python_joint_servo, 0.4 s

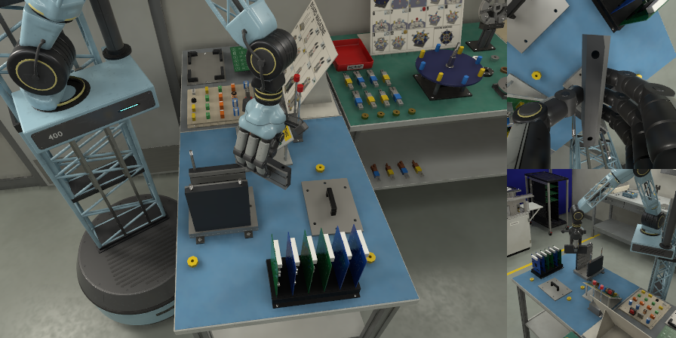R joints -65 31 -31 110 9 45 100, 543 358 253, 6 -15 -99, 34 -93 16, 17, tips 0 -21 176, 30 19 178, 0 19 178, -30 19 178. Torso joints 630. Base. Camera 1076 29 928, -58 33 -75, 53 85 -4
arm.servo_j([-1.135, 0.549, -0.541, 1.921, 0.163, 0.786, 1.753])
arm.gripper.move(0.017)
arm.move_thumb(0.000, -0.021, 0.176)
arm.move_index(0.030, 0.019, 0.178)
arm.move_middle(0.000, 0.019, 0.178)
arm.move_ring(-0.030, 0.019, 0.178)
torso.move(0.630)
base.move(0.000, 0.000, 0.000)

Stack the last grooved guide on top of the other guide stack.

arm.servo_j([-1.171, 0.299, -0.487, 2.189, -0.021, 0.664, 1.438])
arm.gripper.move(0.002)
arm.move_thumb(0.000, 0.004, 0.165)
arm.move_index(0.030, 0.008, 0.174)
arm.move_middle(0.000, 0.006, 0.173)
arm.move_ring(-0.030, 0.006, 0.174)
